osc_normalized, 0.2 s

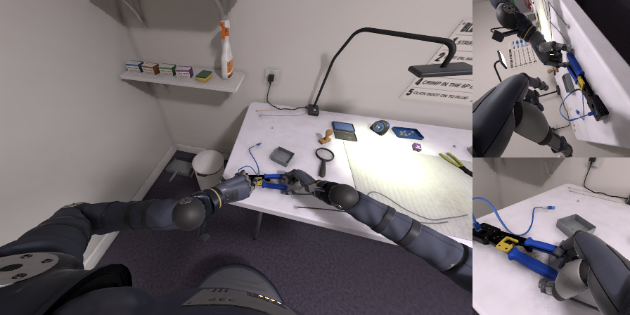R 486 -127 758, 3 52 -86, 98 16 13, 19, tips 15 22 124, 15 69 125, 6 43 74, -10 40 66, -21 39 59. L 427 48 854, 88 6 -47, -10 99 -5, 72, tips 15 12 123, 15 -106 123, 7 -44 74, -10 -40 66, -21 -39 60. Base. Head 9 49. Camera 127 12 1314, 65 10 -75, 15 -99 0

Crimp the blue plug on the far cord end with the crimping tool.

[0.002, 0.002, 0.051, 0.001, 0.007, 0.001, 0.72, 0.010, 0.040, 0.002, 0.001, -0.023, 0.000, 0.000, 0.000, 0.000, 0.000, 0.000, 0.000, 0.000, 0.000, 0.000, 0.000, 0.000, 0.000, 0.000, 0.000, 0.000, -0.21, 0.000, -0.054, 0.006, 0.000, 0.097, 0.013, 0.000, 0.000, 0.000, 0.000, 0.000, 0.000, 0.000, 0.000, 0.000, 0.000, 0.000, 0.000, 0.000, 0.000]
